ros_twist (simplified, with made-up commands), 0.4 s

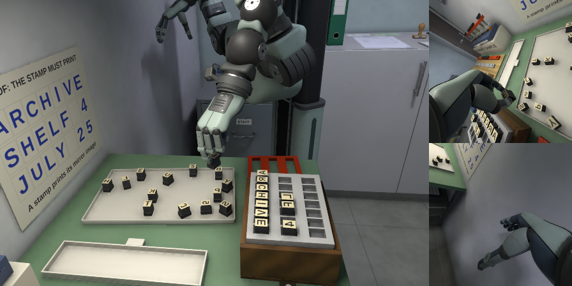R 282 -140 251, 0 0 -100, 100 0 0, 81, tips 13 -10 103, 18 89 104, 3 90 105, -11 90 102. L 375 428 129, 1 1 -100, -83 -55 -1, 7, tips 13 -26 104, 14 -52 105, 6 -37 53, -8 -35 47. Base. Camera 547 906 425, -30 -83 -47, -93 37 -5

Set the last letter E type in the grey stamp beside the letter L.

right_twist: {linear: {x: 0.000, y: -0.001, z: 0.000}, angular: {x: 0.00, y: 0.00, z: 0.00}}
right_gripper: {position: 0.081}
right_thumb: {thumb_x: 0.000, thumb_y: 0.000, thumb_z: 0.000}
right_index: {index_x: 0.000, index_y: 0.000, index_z: 0.000}
right_middle: {middle_x: 0.000, middle_y: 0.000, middle_z: 0.000}
right_ring: {ring_x: 0.000, ring_y: 0.000, ring_z: 0.000}
left_twist: {linear: {x: -0.061, y: 0.068, z: -0.001}, angular: {x: -0.01, y: -0.02, z: 1.34}}
left_gripper: {position: 0.000}
left_thumb: {thumb_x: 0.000, thumb_y: 0.000, thumb_z: 0.000}
left_index: {index_x: 0.000, index_y: 0.000, index_z: 0.000}
left_middle: {middle_x: 0.000, middle_y: 0.000, middle_z: 0.000}
left_ring: {ring_x: 0.000, ring_y: 0.000, ring_z: 0.000}
cmd_vel: {linear: {x: 0.000, y: 0.000}, angular: {z: 0.000}}
